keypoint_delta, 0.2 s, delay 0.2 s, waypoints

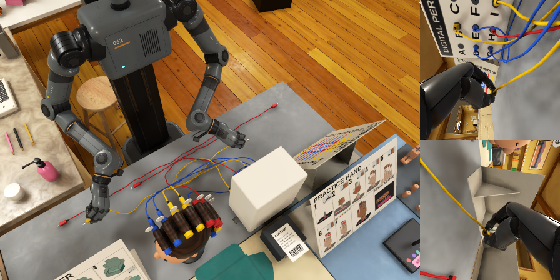R -450 1094 363, -64 60 -49, 51 -15 -85, 0, tips 15 33 123, 24 56 125, 6 44 69, -13 40 61. L 120 1127 713, 68 65 33, -58 21 79, 0, tips 13 -38 122, 24 -58 124, 6 -44 69, -13 -40 61. Camera 1196, -1 84 54, 100 1 0

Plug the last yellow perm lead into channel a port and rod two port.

R563437575513484464515488476t505521492i498479489m500500495r500501497 L503429544519502455509502449t508480492i498522490m500500498r500499498
